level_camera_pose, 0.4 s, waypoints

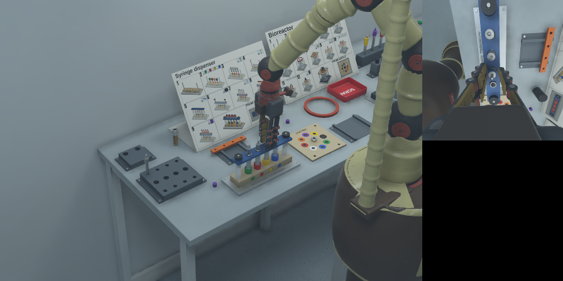R 182 1322 1796, 1 100 0, -59 0 81, 28. Base. Camera 1460, 0 59 81, 100 1 0
R545830699501600500441500581028 B500500500

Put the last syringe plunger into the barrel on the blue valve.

R545826699501600500441500581028
